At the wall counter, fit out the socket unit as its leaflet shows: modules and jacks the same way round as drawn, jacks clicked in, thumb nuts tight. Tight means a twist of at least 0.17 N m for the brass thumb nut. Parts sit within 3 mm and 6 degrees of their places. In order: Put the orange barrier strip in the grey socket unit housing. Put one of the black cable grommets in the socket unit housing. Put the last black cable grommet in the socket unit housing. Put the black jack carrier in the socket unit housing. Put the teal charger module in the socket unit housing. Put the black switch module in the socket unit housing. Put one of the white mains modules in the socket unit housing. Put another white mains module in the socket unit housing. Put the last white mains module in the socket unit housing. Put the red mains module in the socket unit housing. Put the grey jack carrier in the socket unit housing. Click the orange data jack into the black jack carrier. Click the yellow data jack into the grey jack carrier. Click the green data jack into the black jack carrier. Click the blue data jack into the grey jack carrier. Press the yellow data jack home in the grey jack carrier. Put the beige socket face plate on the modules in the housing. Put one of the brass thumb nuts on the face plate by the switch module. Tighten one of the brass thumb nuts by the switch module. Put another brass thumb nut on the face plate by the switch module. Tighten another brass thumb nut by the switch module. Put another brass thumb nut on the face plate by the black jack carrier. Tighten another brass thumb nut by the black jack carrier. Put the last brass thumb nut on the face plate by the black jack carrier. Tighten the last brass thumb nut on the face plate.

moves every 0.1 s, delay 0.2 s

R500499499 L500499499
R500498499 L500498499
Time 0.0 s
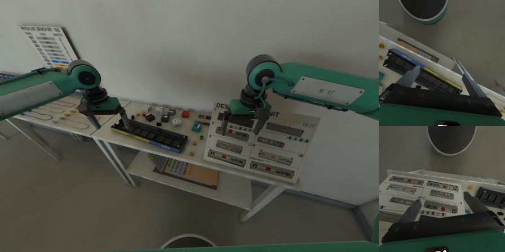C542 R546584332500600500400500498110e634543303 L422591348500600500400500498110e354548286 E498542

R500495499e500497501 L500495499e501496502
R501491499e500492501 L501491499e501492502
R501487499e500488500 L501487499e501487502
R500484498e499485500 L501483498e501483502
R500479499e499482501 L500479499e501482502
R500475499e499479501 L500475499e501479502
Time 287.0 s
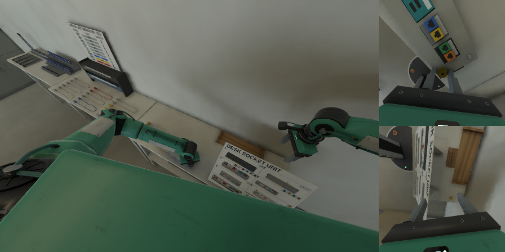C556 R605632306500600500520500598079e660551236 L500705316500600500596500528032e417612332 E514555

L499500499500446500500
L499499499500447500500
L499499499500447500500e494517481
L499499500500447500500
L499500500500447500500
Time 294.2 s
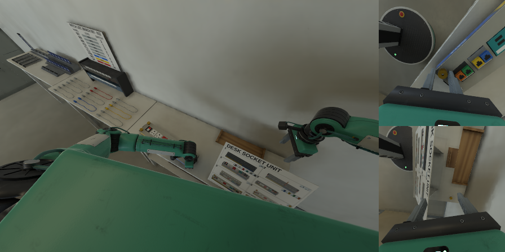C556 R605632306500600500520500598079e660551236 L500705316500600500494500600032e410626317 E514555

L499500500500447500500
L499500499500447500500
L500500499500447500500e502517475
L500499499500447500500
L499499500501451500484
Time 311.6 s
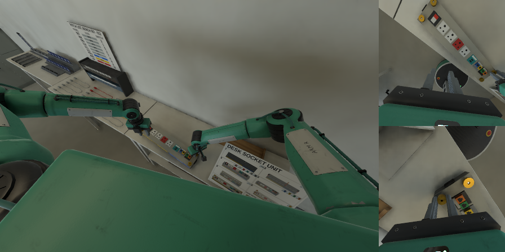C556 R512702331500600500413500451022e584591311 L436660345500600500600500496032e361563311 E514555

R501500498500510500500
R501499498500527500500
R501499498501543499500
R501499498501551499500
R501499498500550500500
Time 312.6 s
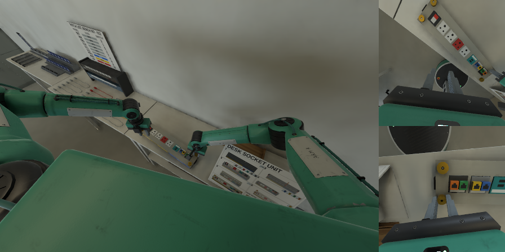C556 R512703331500600500410500544022e587598307 L437660345500600500600500496032e361563311 E514555

R501499498500520499500
R501499498500531500500
R501499498500544500500
R501499498500551499500
R501499498500553500500
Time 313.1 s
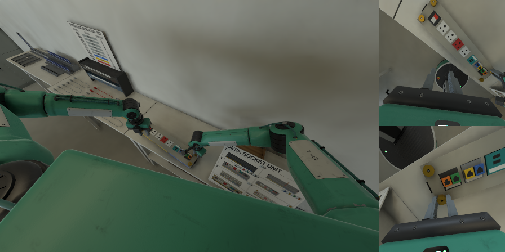C556 R512703331500600500439500579022e589601305 L437660345500600500600500496032e361563311 E514555

R501499497501552500500
R501499497501552499500
R501499497500553499500
R501499497500553500500
R501500497500552500500
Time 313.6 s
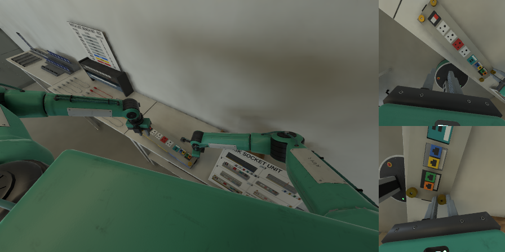C556 R512703331500600500530500595022e591609299 L437660345500600500600500496032e361563310 E514555

R501500497500549500500
R501500497500531500500
R501500497500512499500
hold
R501499497500500500500
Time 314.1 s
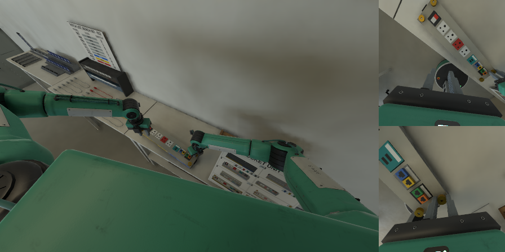C556 R512703332500600500587500549022e592617293 L436660345500600500600500496032e361563311 E514555

hold
hold
R500499497500496500510
R500499497500489500500
R500498498500472500500
R501498500500455500500
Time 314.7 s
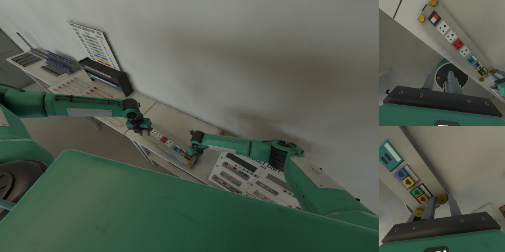C556 R512704331500600500586500552032e592617293 L437660345500600500600500496032e361563311 E514555

R501499500500447500500
R501499500499445500500
R500499499499447500500
R500499499500446500500
R501499498500445500500
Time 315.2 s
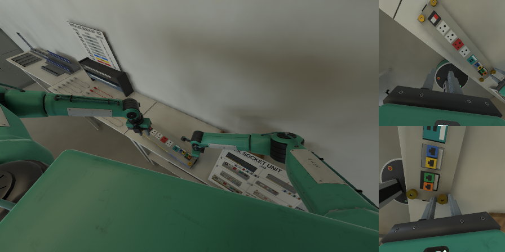C556 R512703331500600500518500598032e591610299 L436660345500600500600500496032e361563311 E514555

R501499499499447500500
R501499499499446500500
R501499499499446501500
R501499499499445501500e492483511
R501499499500446500500
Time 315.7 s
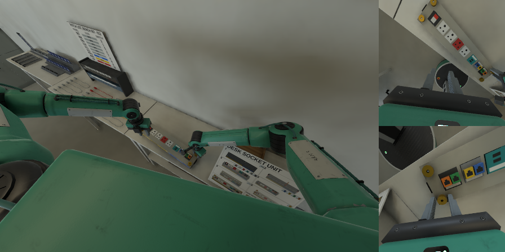C556 R512703331501600500427500569032e588602305 L436660345500600500600500496032e361563311 E514555

R501498499500445500500
R500498498499445500500
R501499499499446500500
R501499500500450500484
R501499499500472500500
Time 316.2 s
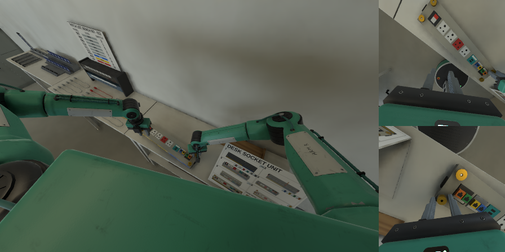C556 R512703331500600500403500476032e585594310 L436660345500600500600500496032e361563311 E514555

R501499499500499500500
R501499499500525500500
R501499499500544500500
R501499499501553500500
R501499499501555500490
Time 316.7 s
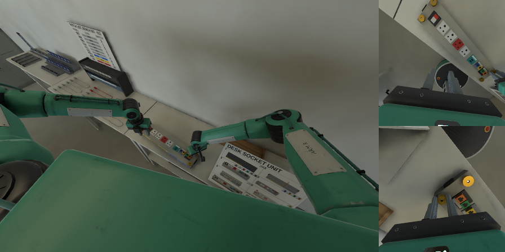C556 R512703331500600500406500465022e584592311 L437660345500600500600500496032e361563311 E514555

R501499498500554500500
R501499498500553500500
R501499498501553500500
R501499498501554499500
R501499498500554500500
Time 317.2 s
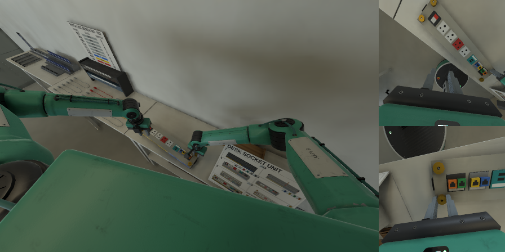C556 R512703331500600500420500560022e588599307 L437660345500600500600500496032e361562311 E514555

R501499498500555500500
R501499498500554500500
R501499498500554500500
R501499498500554499500
R501499497501554499500
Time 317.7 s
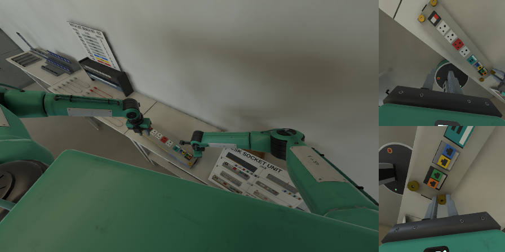C556 R512703331500600500506500600022e591607301 L437660345500600500600500496032e361562311 E514555

R500499497501554500500e500515489
R500499497500555500500
R500499497500554500500
R500499497500554500500
R500499497500554500500
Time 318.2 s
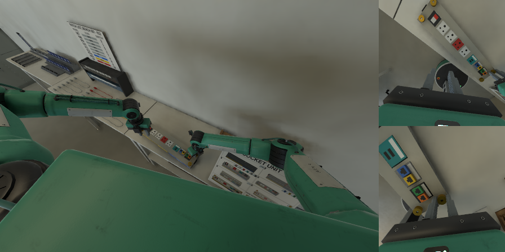C556 R512703332500600500587500549022e592616295 L436660345500600500600500496032e361563311 E514555

R500499497500554500500
R500499497500554499500
R499499497500554499500
R499499497501553499500
R499499497501553500500
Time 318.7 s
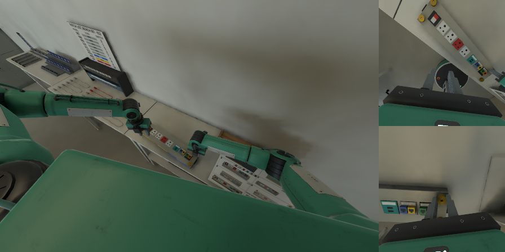C556 R512703332500600500588500453022e591625286 L436660345500600500600500496032e361563311 E514555

R499499497500553500500
R499499497500551500500
R499499497500532500500
hold
hold
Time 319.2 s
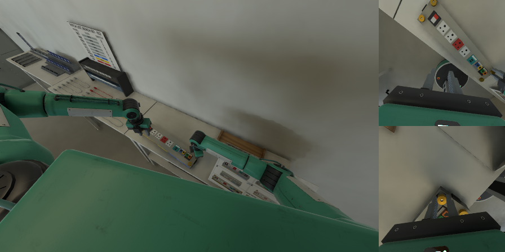C556 R513703332501600500515500401022e587635277 L436660345500600500600500496032e361563311 E514555

hold
R499499497500496501510
R499499497500489501500
R499499498500472500500
R500499499500456500500
